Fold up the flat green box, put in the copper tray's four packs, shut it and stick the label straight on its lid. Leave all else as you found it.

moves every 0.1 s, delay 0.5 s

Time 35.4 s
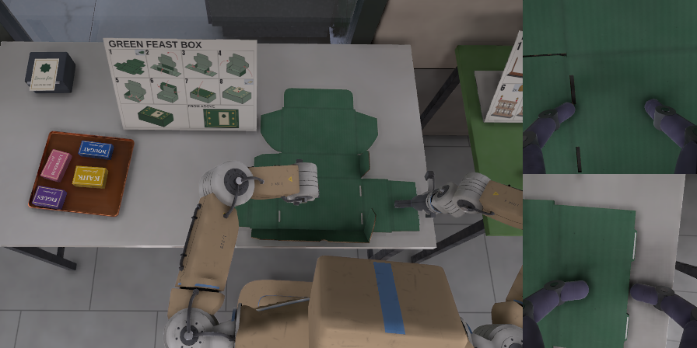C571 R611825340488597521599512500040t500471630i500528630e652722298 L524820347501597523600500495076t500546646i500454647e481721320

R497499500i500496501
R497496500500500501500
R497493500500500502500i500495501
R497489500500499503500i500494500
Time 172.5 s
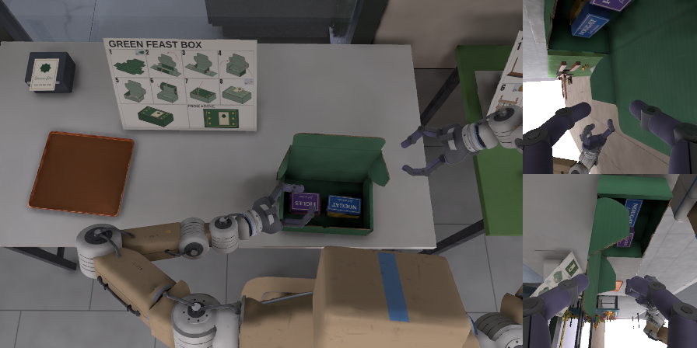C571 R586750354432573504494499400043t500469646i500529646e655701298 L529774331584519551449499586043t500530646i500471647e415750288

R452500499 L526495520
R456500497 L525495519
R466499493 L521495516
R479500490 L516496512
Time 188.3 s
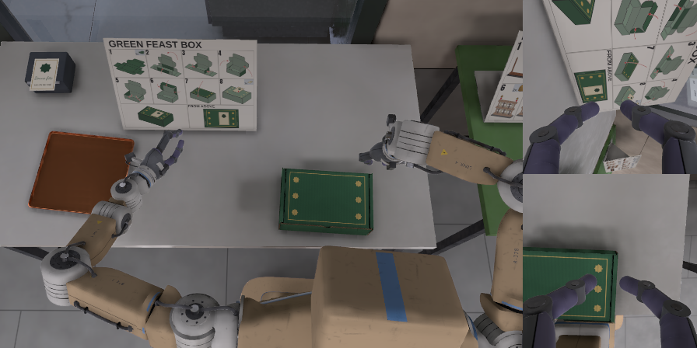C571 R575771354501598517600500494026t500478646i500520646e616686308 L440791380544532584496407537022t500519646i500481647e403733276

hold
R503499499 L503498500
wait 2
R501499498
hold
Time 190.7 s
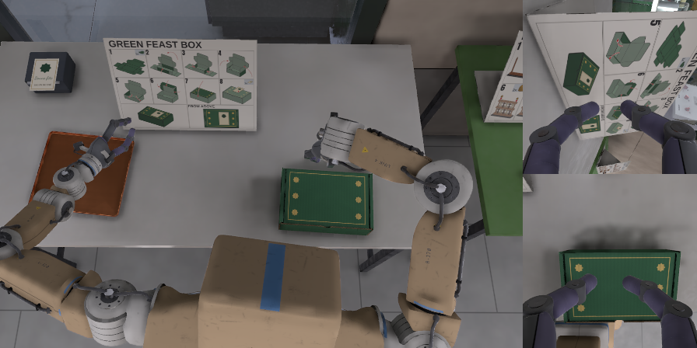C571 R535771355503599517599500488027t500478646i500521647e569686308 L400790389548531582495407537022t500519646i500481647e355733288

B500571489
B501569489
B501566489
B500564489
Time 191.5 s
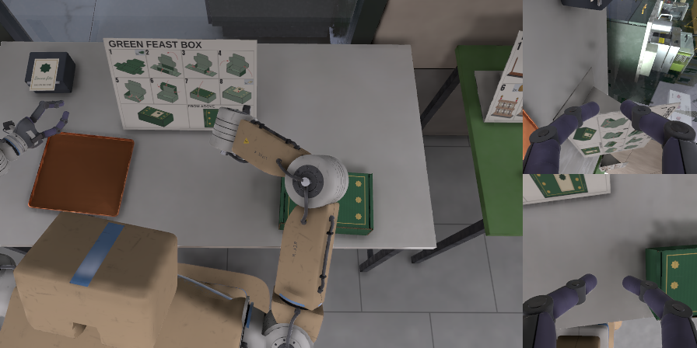C571 R483771361504598517598499481027t500478646i500521647e514686311 L351790404553531579497407538022t500519646i500481647e299733306

B500539494
B500533495
B500527496
B500520497
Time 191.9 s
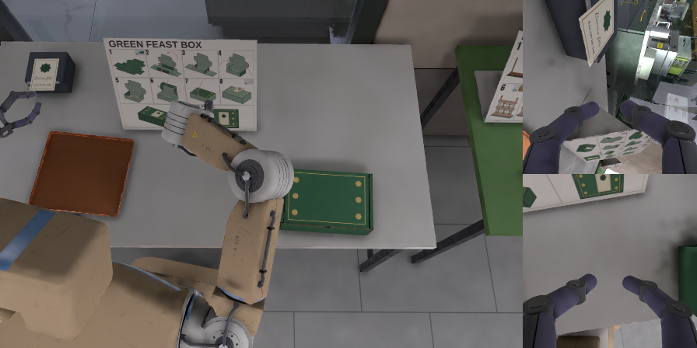C571 R462771364504598517598499478027t500478646i500521647e493686314 L331790411555531577499407538022t500519646i500481647e277733314

B500513498
hold
hold
hold
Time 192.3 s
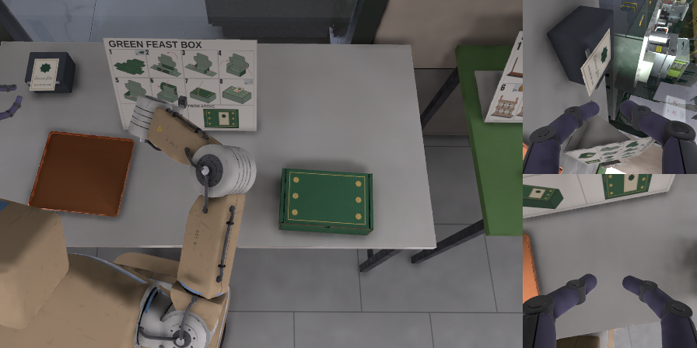C571 R448771366505598517597500477027t500478646i500521647e479686315 L318790415557531577499407538022t500519646i500481647e264733319

hold
hold
hold
hold
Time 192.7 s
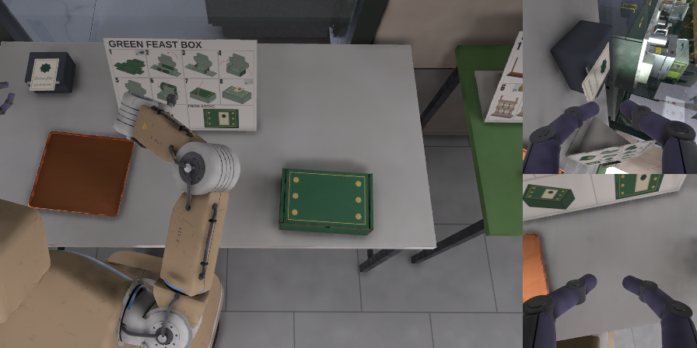C571 R444771367505598517597499476027t500478646i500521647e476686316 L314791417557531576499407538022t500519646i500481647e261733320

hold
L506505499503500500500
L511513500507500500500
L517523502512500501500
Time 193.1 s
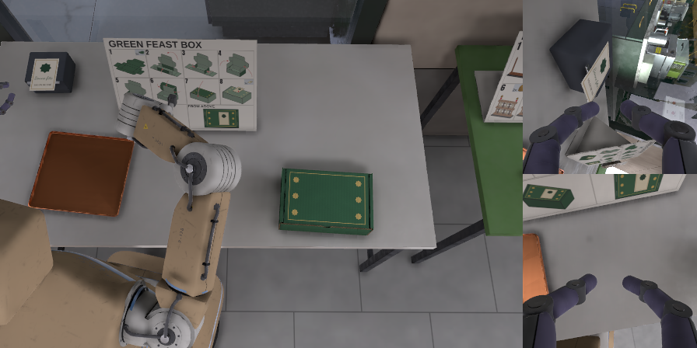C571 R444771367505598517597499476027t500478646i500521647e476686316 L314790417557531576499407538022t500519646i500481647e261733320

L522529503516500501500
L523526506515500500500
L520519509511499500500
L516510513507499500500
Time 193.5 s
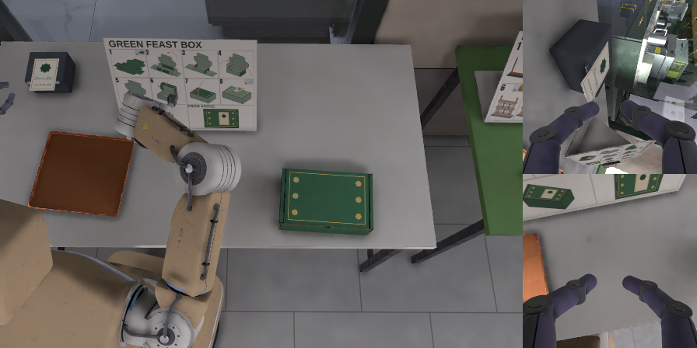C571 R445771367505598517597500476027t500478646i500521647e476686316 L316792417557528577499406535022t500519646i500481647e263737322

L513503515
L511501515502499500500
L508499513
L505499506
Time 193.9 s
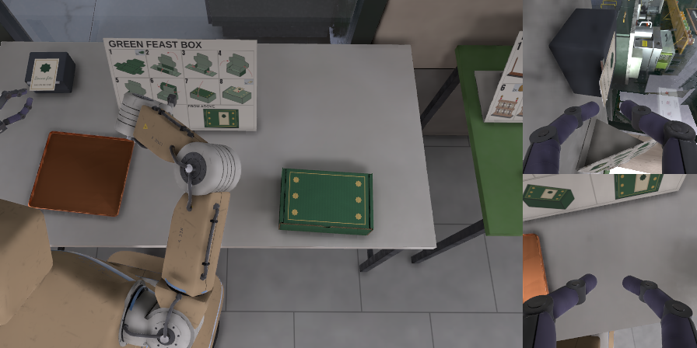C571 R444771367505598517597500476027t500478646i500521647e476686316 L324803420558513581500401516022t500519646i500481647e275754328

hold
L501498499
hold
hold
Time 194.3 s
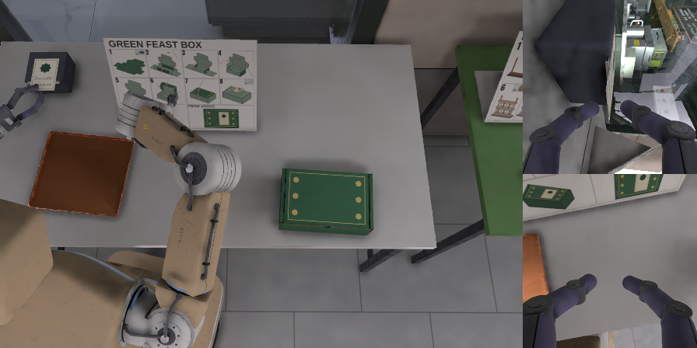C571 R444771367505598517597500476027t500478646i500521647e476686316 L329806426557509582500401511022t500519646i500481647e283759331

hold
hold
L500497498
hold
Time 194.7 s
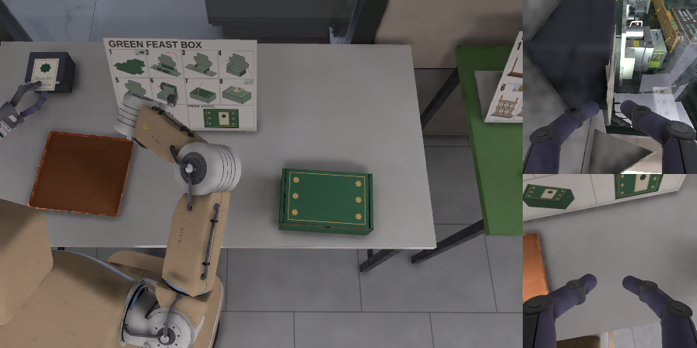C571 R444771367505598517597500476027t500478646i500521647e476686316 L330806428557509582500401511022t500519646i500481647e284760331

L500497498
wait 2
Lt500495500i500505500
hold
Lt500495500i500505500
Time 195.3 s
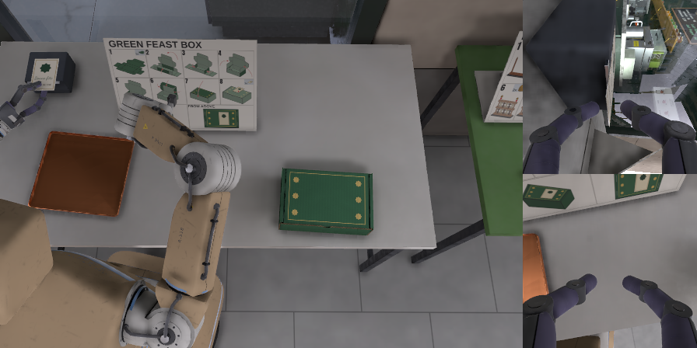C571 R444771367505598517597500476027t500478646i500521647e476686316 L330806428557509582500401511022t500519646i500481647e284759331

Lt500495500i500505500
Lt500495500i500505500
Lt500495500i500505500
Lt500495500i500505500
Lt500495500i500505500
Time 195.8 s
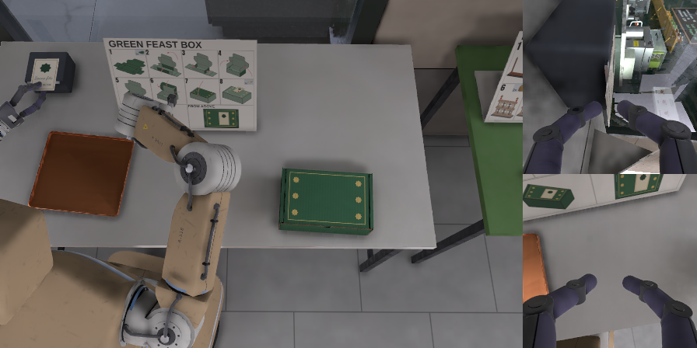C571 R444771367505598517597500476027t500478646i500521647e476686316 L330806428557509582500401511013t500515646i500485647e284759331

Lt500496500i500505500
Lt500497499i500505498
Lt500494497i500510495
Lt500492495i500513493
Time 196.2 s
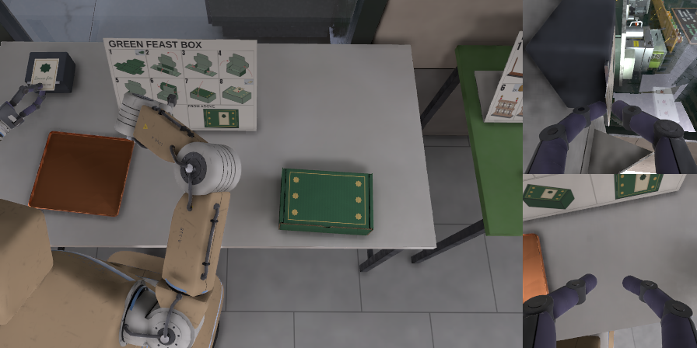C571 R444771367505598517597500476027t500478646i500521647e476686316 L330806428557509582500401511001t500508646i500491647e284759331

hold
L501497498t500491496i500513494
L501495495
L501493490
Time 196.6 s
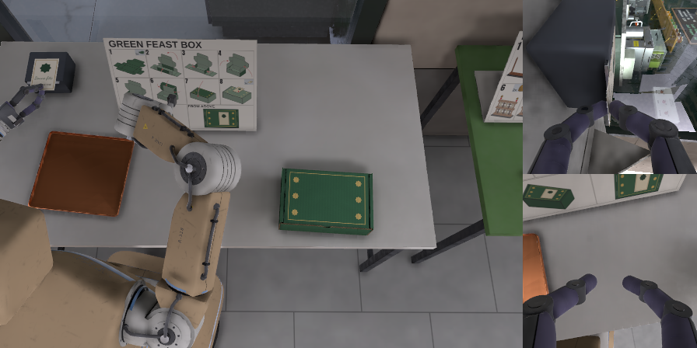C571 R444771367505598517597500476027t500478646i500521647e476686316 L330806428557509582500401511000t500506646i500493647e284759331

L501489484500501500500
L500483480
L501475478499500500500
L502469474
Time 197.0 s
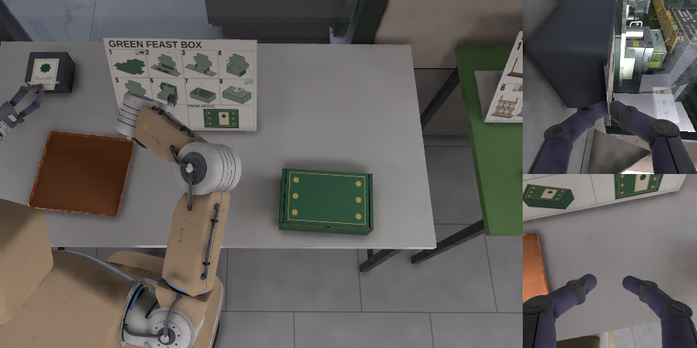C571 R444771367505599517597499476027t500478646i500521647e476686316 L330805428556509582500401511000t500506646i500493647e283759331

L505467472498501500500
L510470471
L525477470499503500500
L540486469499504500500e500497502
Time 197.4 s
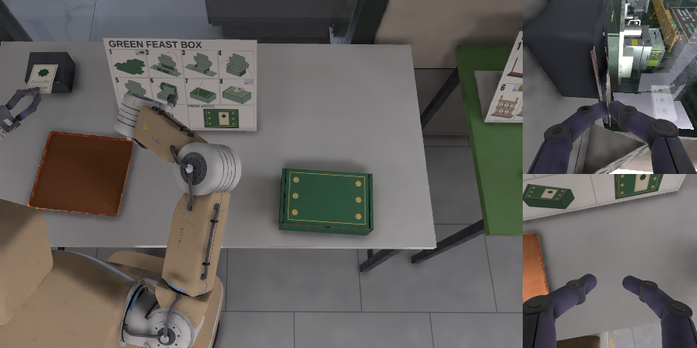C571 R444771367505598517597500476027t500478646i500521647e476686316 L330799420556509582500401512000t500506646i500493647e274752328

L549492469500504500500e508506508
L554495469500504500500e514514511
L557497468500504500500e519519513
L556497468500504500500
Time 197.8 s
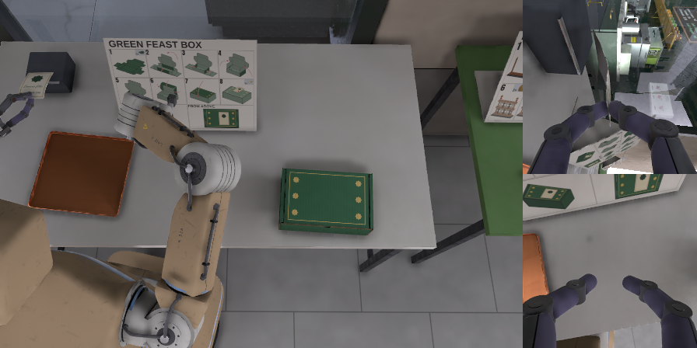C571 R444771367505599517597499476027t500478646i500521647e476686316 L335788408557512581500401514000t500506646i500493647e265742323

L556496468500504499500
L556496468500504499500
L556496468500504500500
L556496468500504500500e541529510
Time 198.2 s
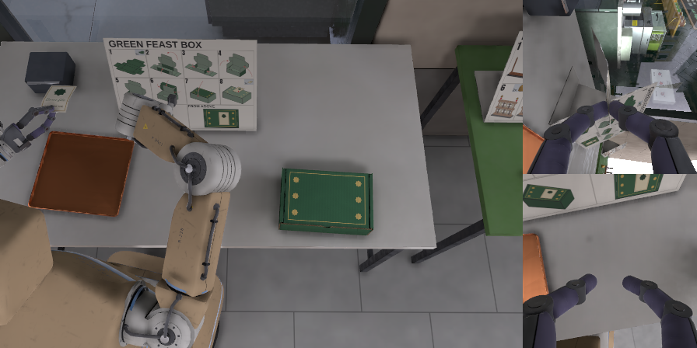C571 R445771367505599517597500476027t500478646i500521647e476686316 L357786395561513578501401515000t500506646i500493647e270747327

L556496468499504500500e545528507
L556497468499504500500e548528503
L555497468500503500500e550526498
L556496468500504500500e554524495
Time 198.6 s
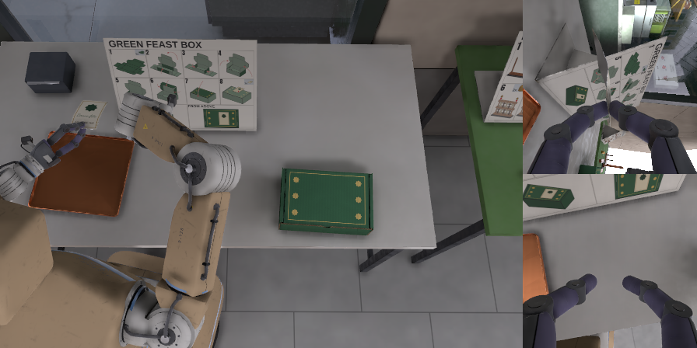C571 R444771367505598517597499476027t500478646i500521647e476686316 L381785382566513574502401515000t500506646i500493647e283759331

L556496468500504500500e554520492
L555497468499504500500e554517489
L554496468499504500500e553512486
L549496471500503500500e548507486
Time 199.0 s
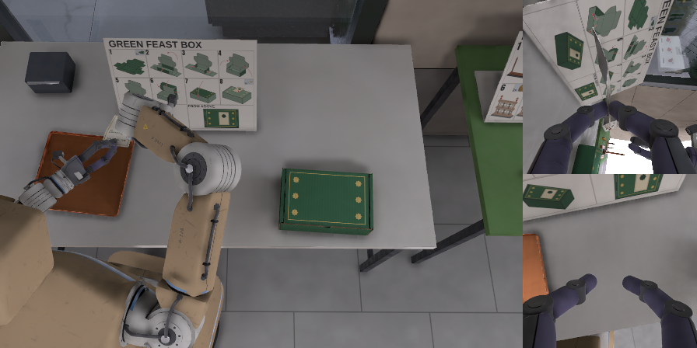C571 R445771367505598517597499476027t500478646i500521647e476686316 L404784369570513570503401516000t500506646i500493647e303771332

L537497477500503501500
L525498484
L511498492
hold
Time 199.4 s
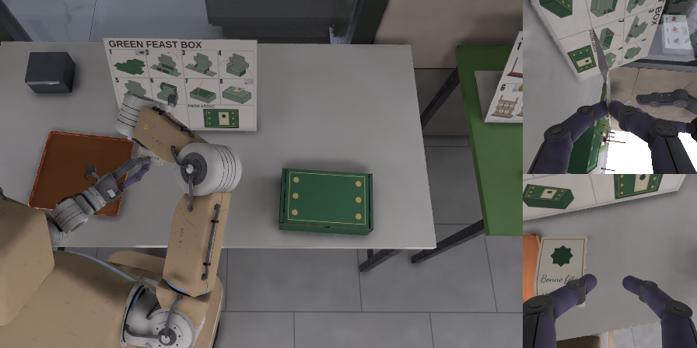C571 R445771367505598517597500476027t500478646i500521647e476686316 L428783355573514566503401517000t500506646i500493647e326779326

L499499499
hold
hold
B499496501
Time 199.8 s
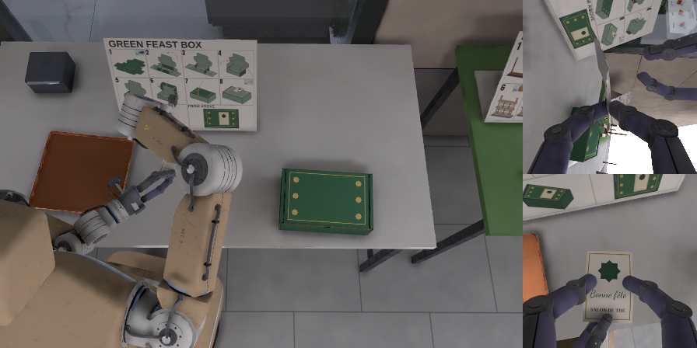C571 R445771367504598517597500476027t500478646i500521647e476686316 L440783349575514565505401517000t500506646i500493647e337780322

B498490502
B497482504
B496475505
B495467506
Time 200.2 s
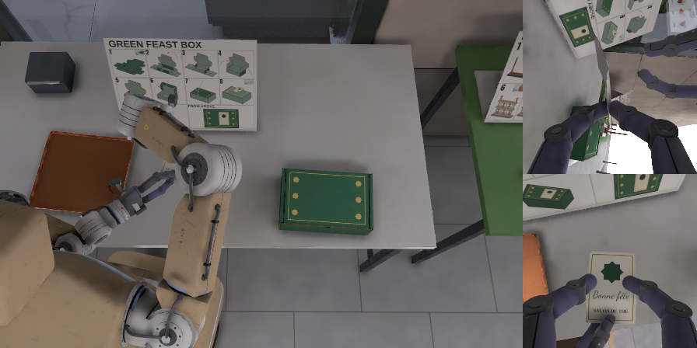C571 R445771367504598517597500476027t500478646i500521647e476686316 L440783349575515565505402517000t500506646i500493647e337780322

B494461508
B492455509
B491448510
B491443511
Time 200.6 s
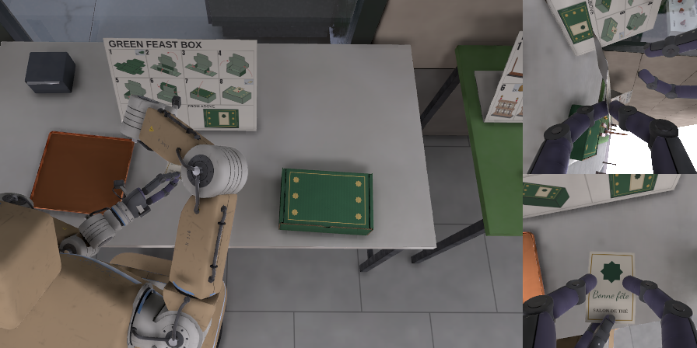C571 R450771365505598517597499477027t500478646i500521647e482686314 L445783347574514565504402517000t500506646i500493647e343780319

B490439512
B489435513
B489433513
B489431514
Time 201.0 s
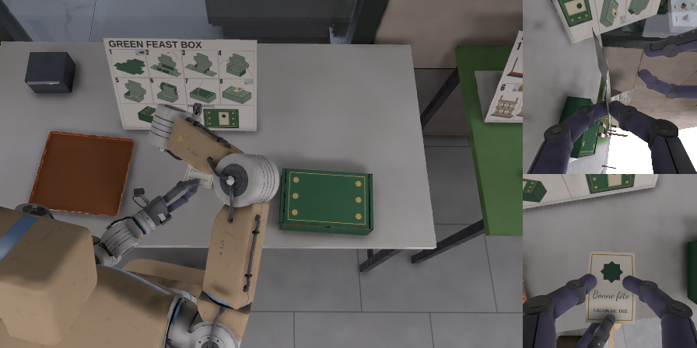C571 R465771359504599517598499480027t500478646i500521647e498686309 L460783341573514567504402517000t500506646i500493647e359780311

B489430514
B489431514
B489430514
B489432513
